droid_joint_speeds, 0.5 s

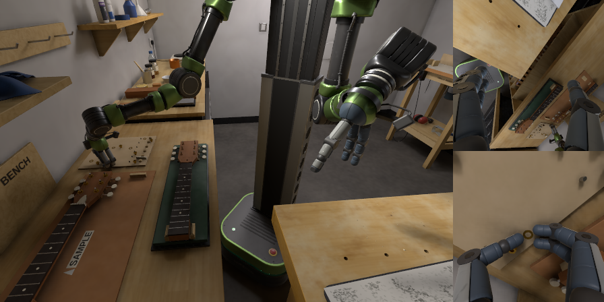R joints 20 25 60 -41 -74 -100, 581 -478 8, 0 -3 -100, 3 100 -3, 13, tips 0 -16 129, 12 15 130, -12 14 131. L joints 32 -4 141 40 -92 148, 440 323 274, 27 -9 -96, 91 -31 29, 126, tips 0 75 145, 12 -74 147, -12 -74 147. Torso joints 756. Base. Camera 880 360 557, -67 -49 -56, -58 81 -2

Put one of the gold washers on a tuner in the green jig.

[0.00, -0.02, 0.04, 0.01, 0.01, -0.02, 0.98, 0.000, 0.009, 0.001, 0.000, -0.012, 0.000, 0.000, -0.009, 0.000, 0.00, 0.00, 0.00, 0.00, 0.00, 0.00, 0.00, 0.000, 0.000, 0.000, 0.000, 0.000, 0.000, 0.000, 0.000, 0.000, 0.000, 0.000, 0.000, -0.002]
